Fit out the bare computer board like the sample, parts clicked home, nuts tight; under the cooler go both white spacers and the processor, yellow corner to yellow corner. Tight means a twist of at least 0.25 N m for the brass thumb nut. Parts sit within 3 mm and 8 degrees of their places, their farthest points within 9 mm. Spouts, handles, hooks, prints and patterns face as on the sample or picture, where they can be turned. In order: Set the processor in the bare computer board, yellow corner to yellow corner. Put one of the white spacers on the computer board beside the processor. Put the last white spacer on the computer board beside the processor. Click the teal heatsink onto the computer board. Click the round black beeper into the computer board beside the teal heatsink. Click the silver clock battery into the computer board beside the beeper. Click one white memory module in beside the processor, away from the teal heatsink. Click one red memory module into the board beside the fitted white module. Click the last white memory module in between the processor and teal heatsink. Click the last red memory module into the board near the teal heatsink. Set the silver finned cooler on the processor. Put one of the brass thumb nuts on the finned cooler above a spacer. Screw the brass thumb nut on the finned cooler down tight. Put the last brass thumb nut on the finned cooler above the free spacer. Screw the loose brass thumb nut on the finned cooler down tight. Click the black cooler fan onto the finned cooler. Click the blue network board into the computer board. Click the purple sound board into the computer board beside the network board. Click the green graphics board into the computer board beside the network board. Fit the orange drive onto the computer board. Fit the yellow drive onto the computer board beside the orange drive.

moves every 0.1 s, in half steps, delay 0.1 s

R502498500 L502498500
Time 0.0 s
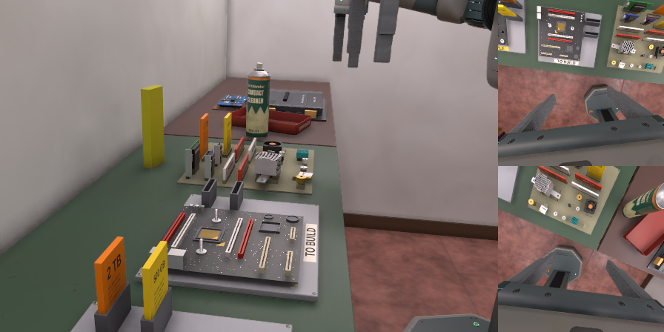C519 R568536580500600500488500599128e581480663 L554519464500600500488500599128e616465407

B503499495
B511497483
B522495467
B532492451
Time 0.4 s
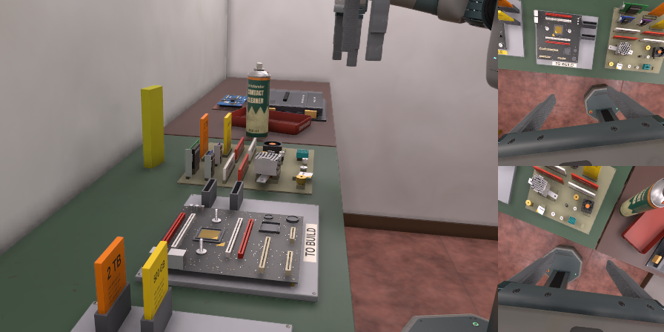C519 R567535584500600500491500600128e582480665 L549519468500600501491499600128e611465409

B540490440
B545488433
B546488431
B543488433
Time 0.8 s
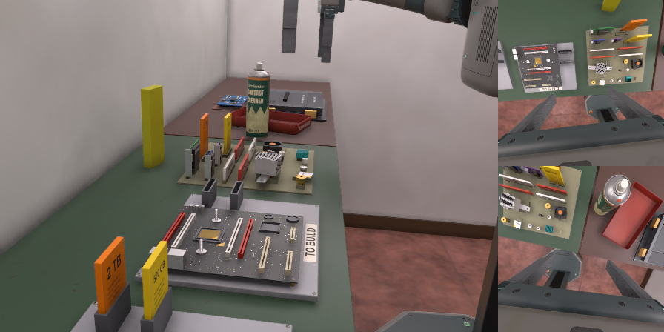C519 R556537610501600500510500600128e587480685 L518520500501600500509500600128e572465427

B538489440
B530491451
B521495466
B510498483
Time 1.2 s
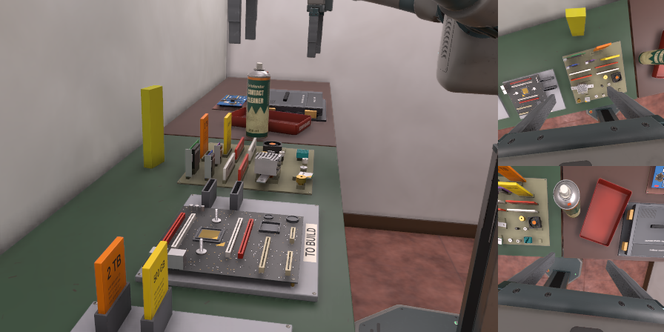C519 R554537636500600499527500596128e599480707 L497519535500600500526500596128e533465457

hold
hold
hold
hold
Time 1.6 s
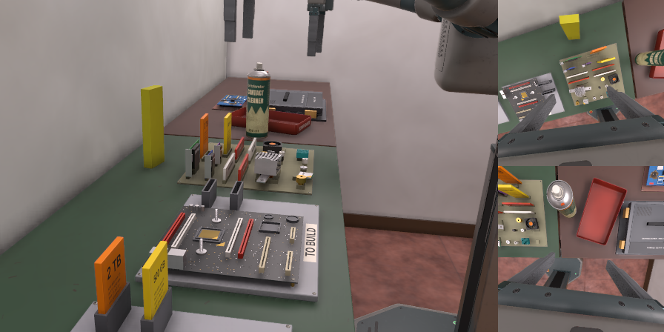C519 R555536636500600500527500596128e599480708 L497519534500600500527500596128e532465458

hold
hold
hold
hold
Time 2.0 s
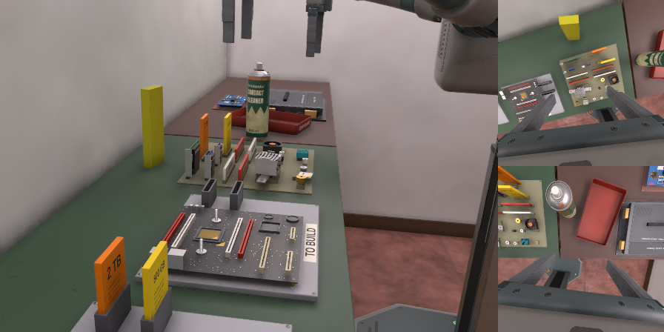C519 R554536637500600500527500596128e599480708 L496520535500600500527500596128e531465459

hold
E512499
E538498
E572496
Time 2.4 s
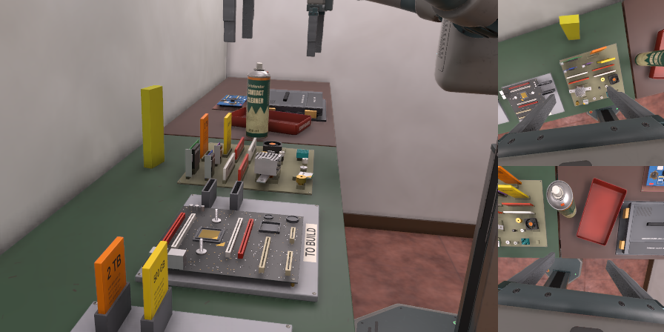C519 R554536636500600500527500596128e599480708 L496519535500600500527500596128e531465458

E602494
E618493
E615493
E593494
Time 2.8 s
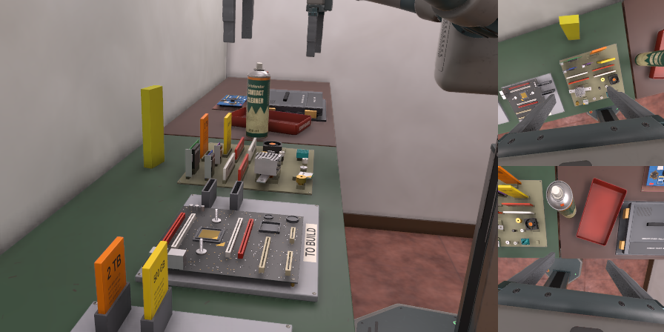C519 R554536636500600500527500596128e599480708 L496519535500600500527500596128e531465458

E559497
hold
hold
hold
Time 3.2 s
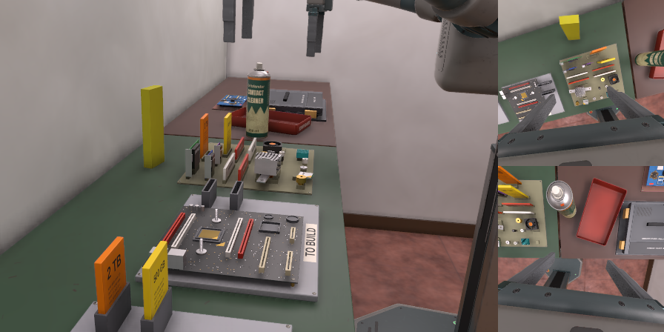C519 R554536636500600500527500596128e599480708 L496519535500600500527500596128e531465458

hold
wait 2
R507500513 L510508498500494500497
R512500529 L518520496500484500490
R523498555 L529538492500472500500
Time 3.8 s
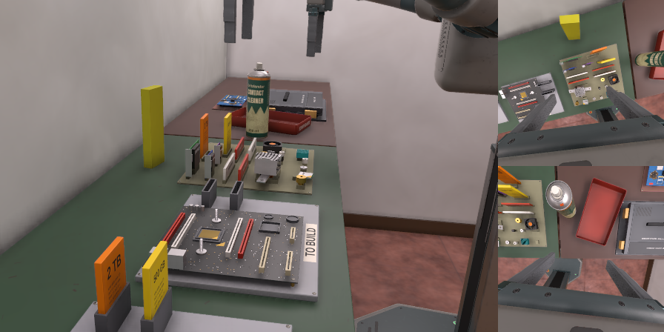C519 R554536637500600500527500596128e599480708 L497520535500600500525500597118e531465458

R532498577 L538548492500464500493
R538498592 L543558491500460500500
R539498594 L548560491500456500493
R534498578e575512534 L546562490500456500500
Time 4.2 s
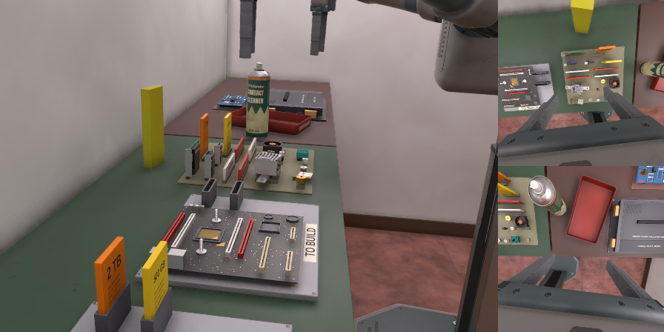C519 R560536653500600500527500596128e614483717 L504530533500600500501500600104e533469453

R525498556e551504519 L547562488500456500492
R514500530 L545562487501456498500
L543562486501454498493e506518485
L545562487501454498500e505518487
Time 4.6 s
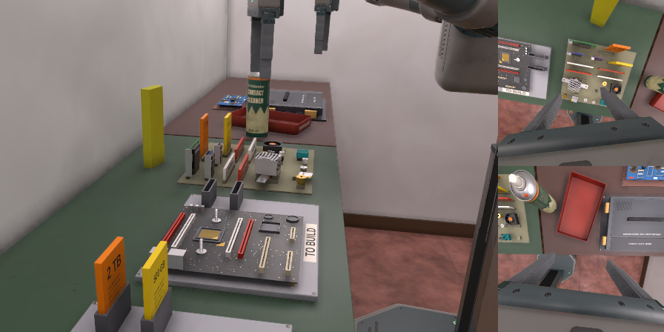C519 R563536660500600500527500596128e622484720 L511541532500600500474500597089e534473450

L545560487500456500493
L547560488500456500500
L547560488500456500493
L547562488500454500500
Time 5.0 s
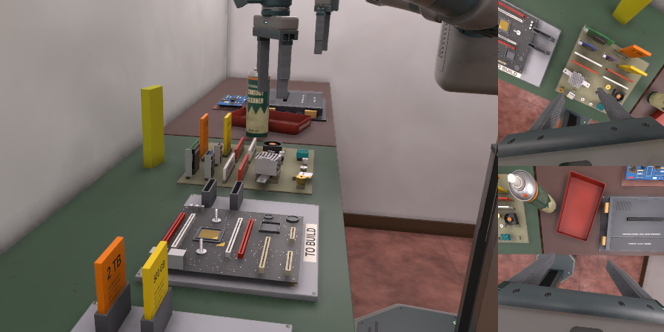C519 R563536660500600500527500596128e622484719 L519552530500600500449500586075e535477447

L545562487500454500493
L546562490500456500500
L546562490500456500493
L546562490500456500500
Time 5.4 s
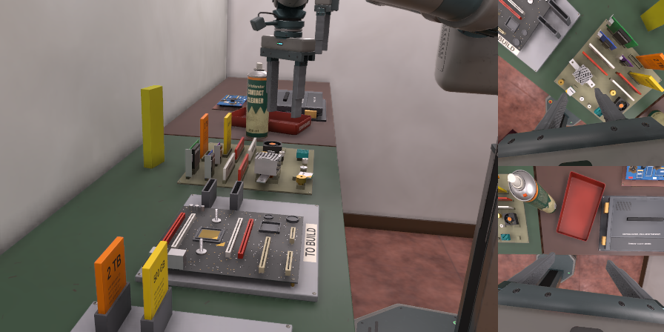C519 R563536660500600500527500596128e622484719 L525562528500600500431500572061e535481445

L546560490500456500493e500530491
L545562487500454500500e500532496
L544562489500454500493e499532497
L539564489500456500500
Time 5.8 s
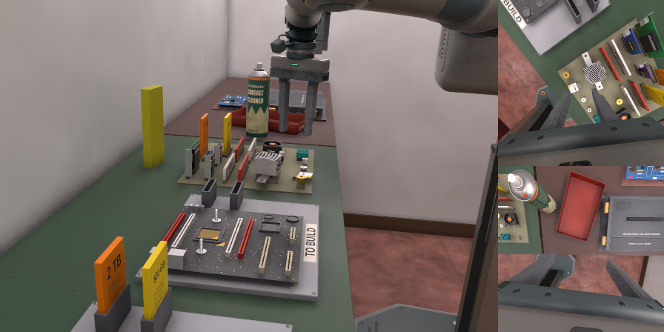C519 R563536660500600500527500596128e622484719 L534574526500600499412501548047e535488444

L536564491500458500500
L529568492500470500500
L523570494500482500500
L515562497
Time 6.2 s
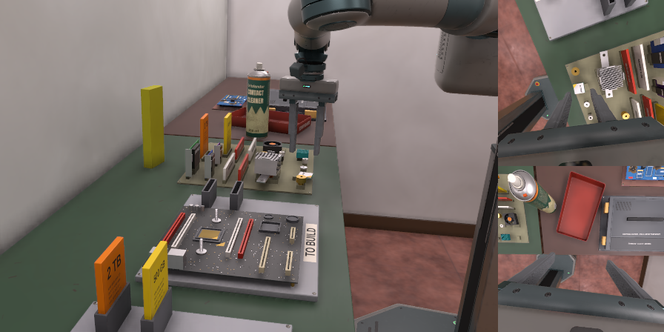C519 R563536660500600500527500596128e622484719 L539586525501600499404501529047e535496444

L508546497
L504526497
L503512499
hold
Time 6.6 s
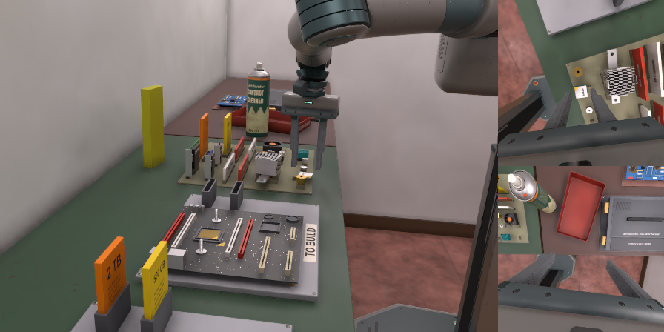C519 R563536660500600500527500596128e622484719 L539593524501600499404501529047e535500444

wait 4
R503496499 L501496498
L503496499
hold
hold
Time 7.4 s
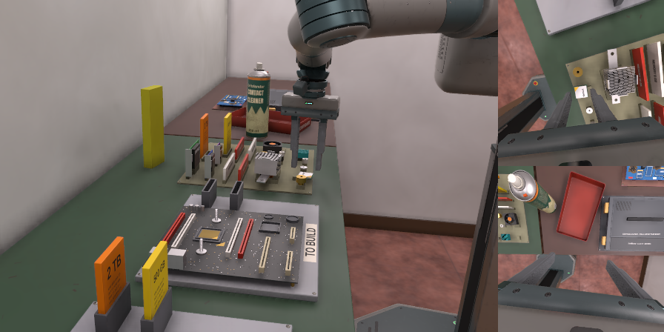C519 R563536660500600500527500596128e622484719 L539592524500600499404501529047e535500444

R503498499
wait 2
L501508498e497500505
L501518498e496504507
L501526498
L501526498
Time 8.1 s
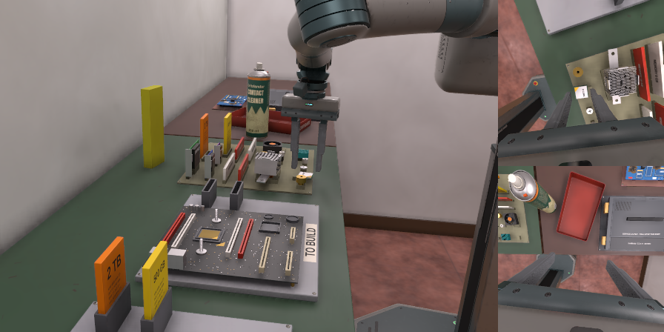C519 R563536660500600500527500596128e622484719 L539594524501600499404501529047e534500445

L503518499
hold
hold
L503498499500500500497
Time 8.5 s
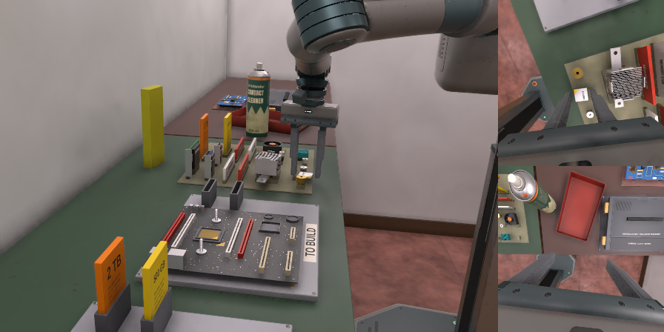C519 R563536660500600500527500596128e622484719 L539597524501600499404501529047e534502445

hold
L503498499500500500497
hold
L501498498500500500497
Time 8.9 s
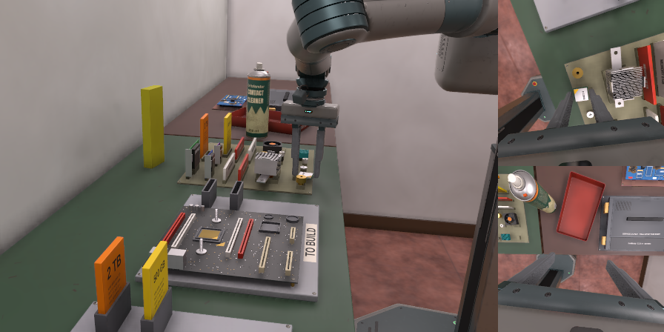C519 R563536660500600500527500596128e622484719 L540597524501600499404501529041e534502445

hold
L501498498500500500497
hold
L502500501500500500497
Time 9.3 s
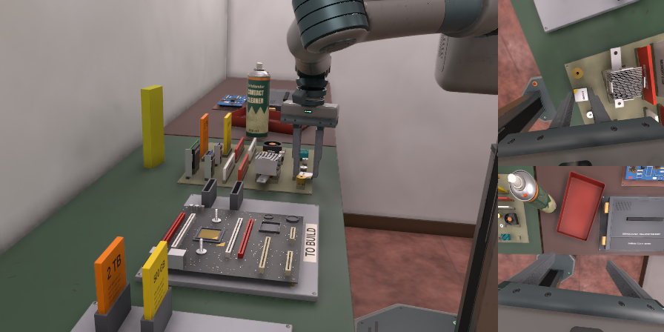C519 R563536660500600500527500596128e622484719 L539597524501600499404501529036e534502445

hold
L503500499500500500497
hold
L503500499500500500497
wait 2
L503486499
L501470498
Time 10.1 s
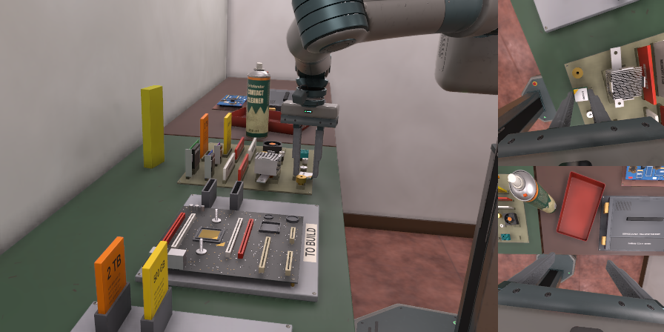C519 R563536660500600500527500596128e622484719 L540597524501600499404501529036e534502445

L497446492
L491432482
L478434459500498500500
L463448436500496500500e547464439
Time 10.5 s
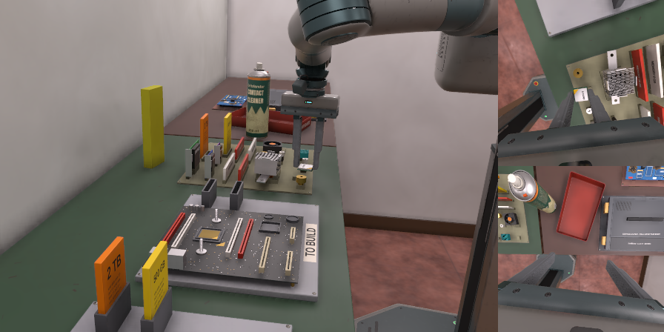C519 R563536660500600500527500596128e622484719 L538588523501600499404501529036e537496440

L447470410500494500500
L436486393500494500500
L433496382500494500500
L429498380499494502500
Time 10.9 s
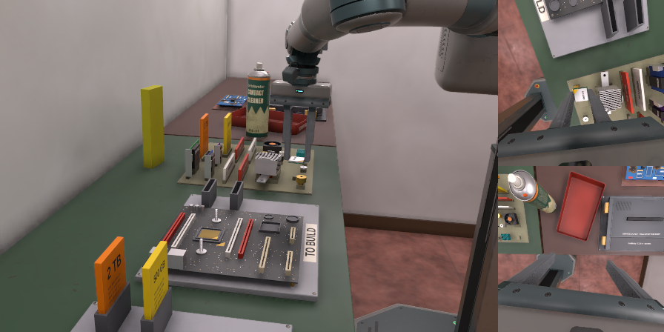C519 R563536660500600500527500596128e622484720 L531584510501600500403501526036e546493430

R503498499 L429498380499494502500
L429498380499494502500e561500452
L429498380499494502500e551500461
L431498381499494502500e542500470
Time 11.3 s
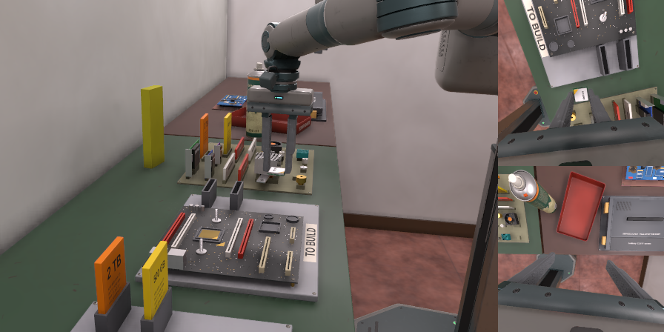C519 R563536660500600500527500596128e622484719 L518583489501600500403501523036e559494418

L429498380499494502500e535502475
L429498380499494502500e530500482
L429498380499494502500
L431498381499494502500
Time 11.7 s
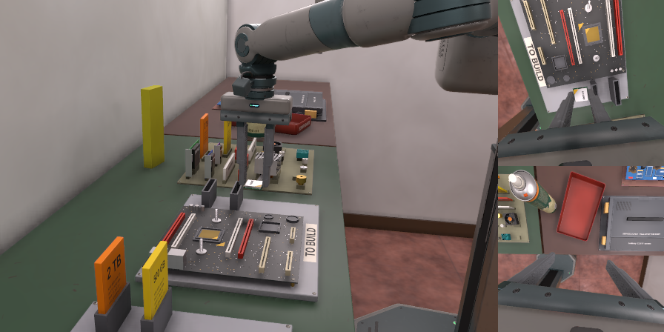C519 R563536660500600500527500596128e622483719 L505584469501600500402501519036e566494413

L432498384499494502500
L437502391
L447518410497496501500
L461532432
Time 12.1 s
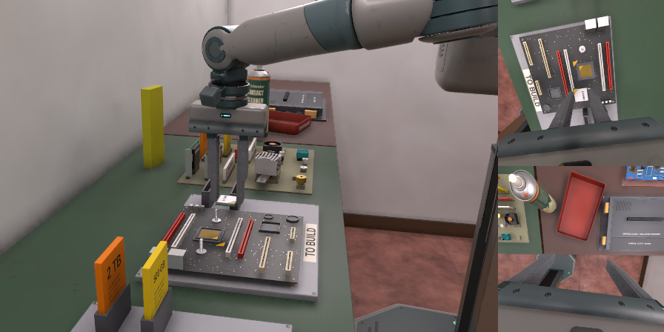C519 R563536660500600500527500596128e622484719 L493584449501600501401500516036e568495412

L475540460499498502500
L489536483
L498524495
hold
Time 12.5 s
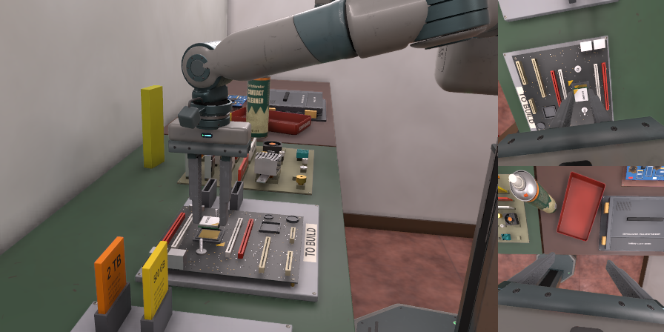C519 R563536660500600500527500596128e622484719 L488590439501600501401500515036e565497414

hold
hold
hold
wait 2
L503496504
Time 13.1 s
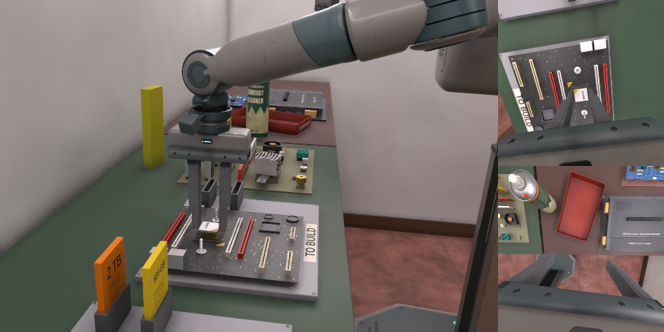C519 R563536660500600500527500596128e622484719 L488592439500600501401500514036e565497414

hold
hold
hold
L502500501
L501502498
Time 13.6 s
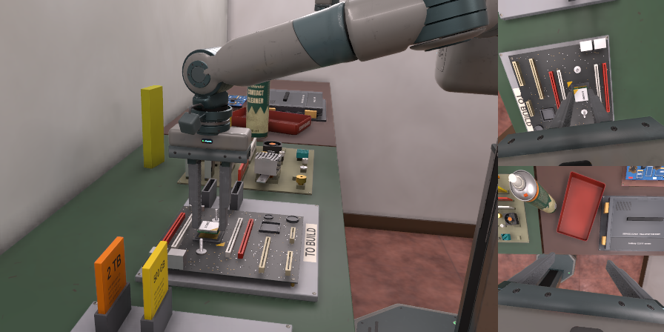C519 R563536660500600500527500596128e622484719 L488592439500600501401500514036e565497414

L501506498503500499500
L502508501
L502510501
L502510501
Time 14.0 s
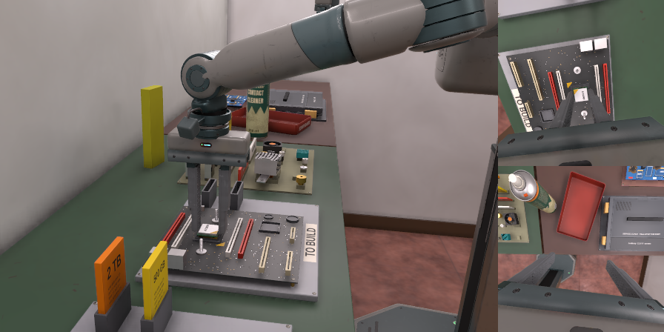C519 R563536660500600500527500596128e622484719 L487594439500600502401500514036e564498414

hold
hold
hold
L504502502499500502506
Le493496505
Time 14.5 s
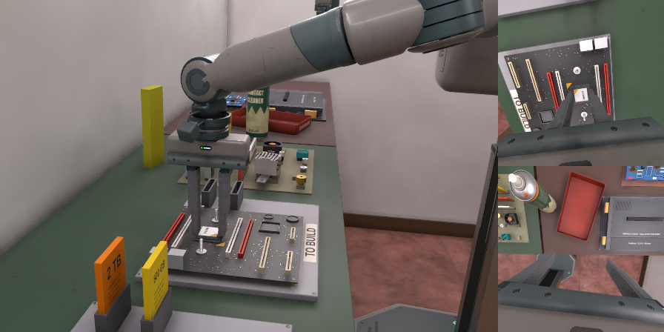C519 R563536660500600500527500596128e622484719 L487594439500600502401500514038e564498414

hold
L502496501500500500500
L502496501
hold
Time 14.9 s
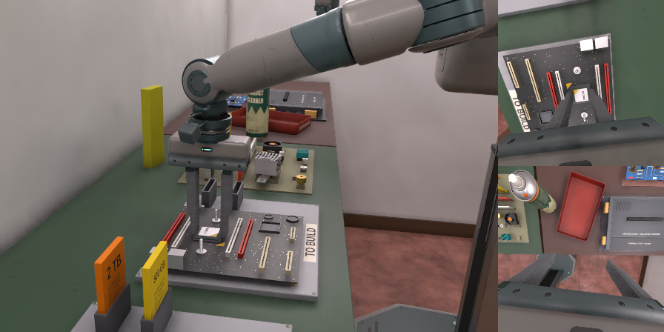C519 R563536660500600500527500596128e622484719 L488595439500600501401500514042e564498414

L502488501
L502476501
L504456505
L510436512
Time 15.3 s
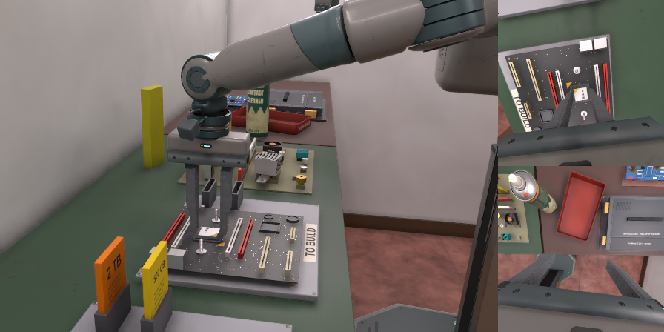C519 R563536660500600500527500596128e622484719 L487592439500600501401500514042e565497414

L518430532
L530440556
L544460586498500499497e502486501
L553478606e492488507
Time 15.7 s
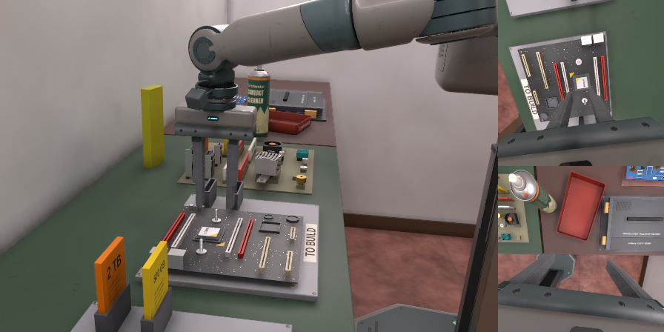C519 R563536660500600500527500596128e622484719 L490582445500600501401500514042e567495412

L559490621e483490511
L564496625e477496515
L565498628e469498520
L566498629e461494527
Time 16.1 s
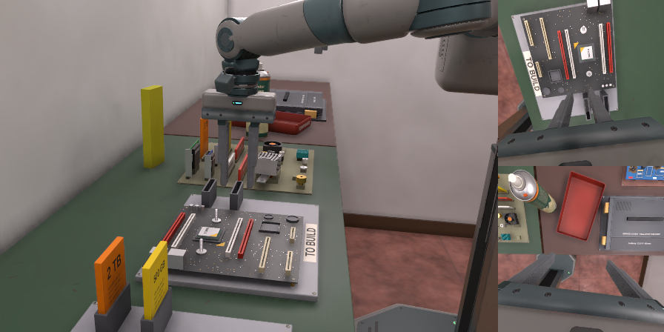C519 R563536660500600500527500596128e622484719 L500581466500600500401500514039e566494413

L566498629501500498497
L565498628
L565498628
L565498628e431492559
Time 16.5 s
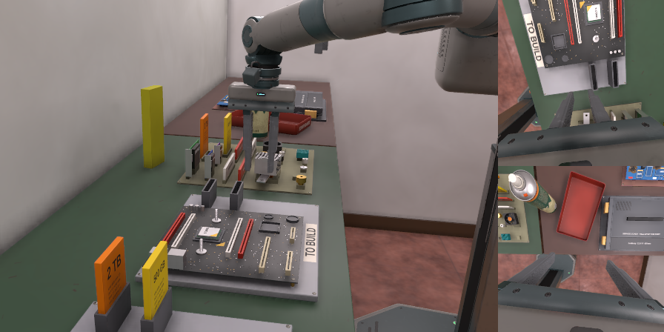C519 R563536660500600500527500596128e622484719 L512581490500600500401500514036e556493420

L565498628502500501497e429492569
L565498628
L566498626500500500500
L566496626
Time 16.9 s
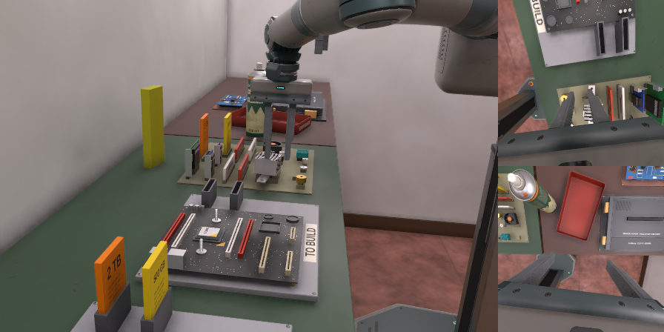C519 R563536660500600500527500596128e622484719 L523581512500600500401500514033e543492433

L566498626
L566500626e421500623
L564500625502500501496e426500631
L561504621e434506632
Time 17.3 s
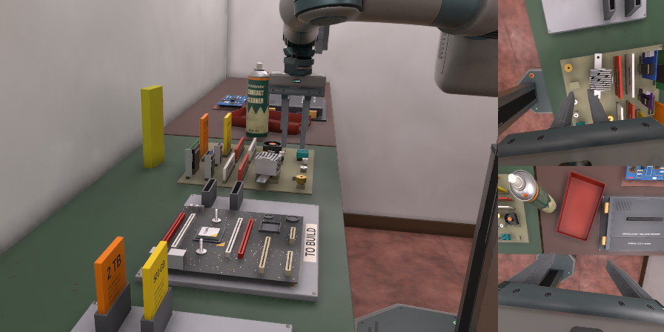C519 R563536660500600500527500596128e622484719 L534581534500600499401500514031e529491453

L554518604e448518619
L542536580501500498500
L529548553
L516550526
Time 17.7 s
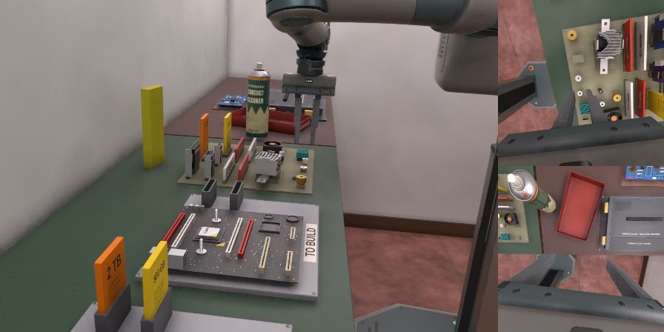C519 R563536660500600500527500596128e622484719 L541585549500600499401500514029e522493469

L509536509
L503520499
L503506499
L501500498
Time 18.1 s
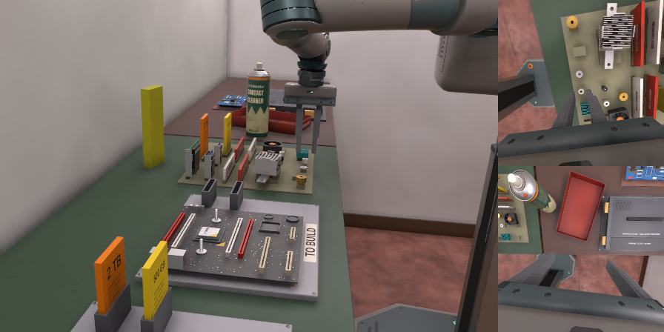C519 R563536660500600500527500596128e622484719 L542591551500600499401500514029e521499473

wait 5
L502500496
hold
L503500495
hold
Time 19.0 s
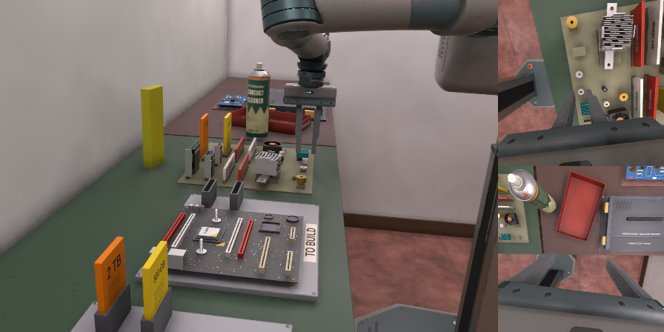C519 R563536660500600500527500596128e622484719 L542591551500600499401500514029e521499473

hold
L501498498
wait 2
L501506498
L501512498
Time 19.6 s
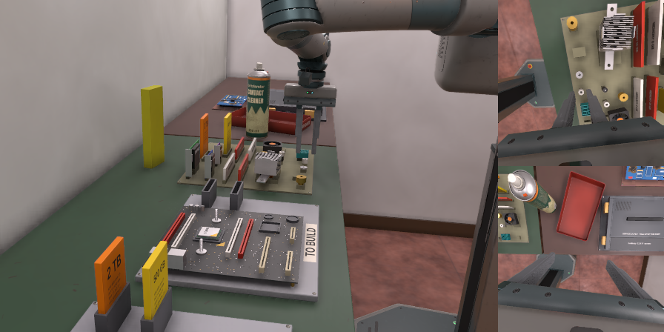C519 R563536660500600500527500596128e622484719 L542591551500600499401500514029e521499473

L501522498
L503526499
L503526499
L501520498
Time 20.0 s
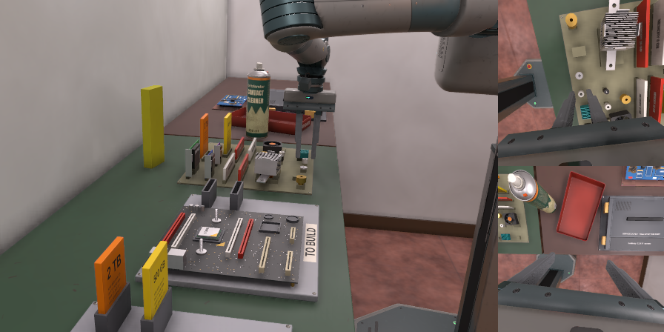C519 R563536660500600500527500596128e622484719 L542595551500600499401500514029e521502473

L501512498
hold
hold
L503500499500500500472
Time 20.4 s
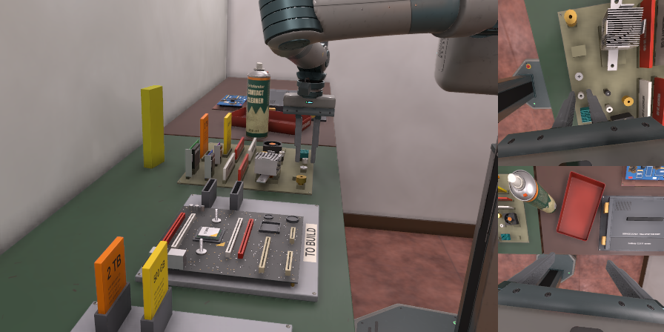C519 R563536660500600500527500596128e622484719 L542597551500600499401500514029e521504473

hold
hold
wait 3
L501486498
L501468498
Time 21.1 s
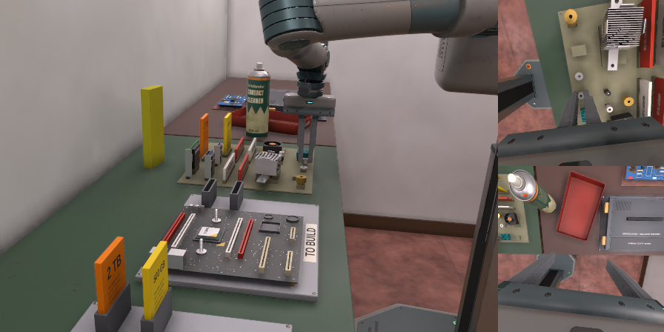C519 R563536660500600500527500596128e622484719 L542597551500600499401500514014e521504473

L497440492e501454489
L496422482
L484418458
L472428432
